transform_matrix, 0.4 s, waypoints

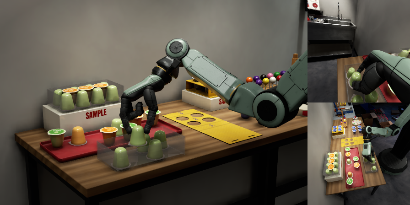R 695 32 102, -19 39 -90, 90 44 0, 18, tips 20 30 148, 20 79 150, 8 54 75, -14 52 67. Camera 9 1258 588, 44 -85 -28, -89 -46 -1
matrix: -0.401 0.896 -0.190 0.695 0.809 0.444 0.387 0.032 0.431 0.001 -0.902 0.102; gripper: 0.018; thumb: 0.020 0.030 0.148; index: 0.020 0.079 0.150; middle: 0.008 0.054 0.075; ring: -0.014 0.052 0.067

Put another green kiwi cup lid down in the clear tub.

matrix: -0.400 0.896 -0.192 0.694 0.805 0.444 0.393 0.034 0.438 0.003 -0.899 0.061; gripper: 0.002; thumb: 0.021 0.037 0.147; index: 0.021 0.072 0.149; ring: -0.014 0.052 0.068
